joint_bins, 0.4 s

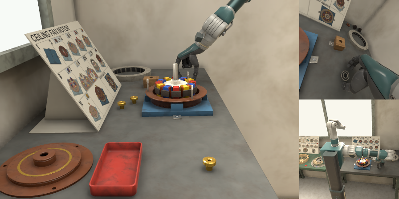R joints 26 84 -69 113 -162 49 -84, 407 -404 32, 0 1 -100, 87 -49 -1, 49, tips 15 15 124, 24 79 126, 6 79 125, -10 40 66, -21 39 60. Torso joints 767. Base. Camera 488 688 332, 6 -94 -34, -100 -5 -4

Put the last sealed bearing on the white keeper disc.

95 121 161 122 124 127 124 104 128 132 128 128 123 128 128 124 128 128 128 128 128 128 128 128 128 128 128
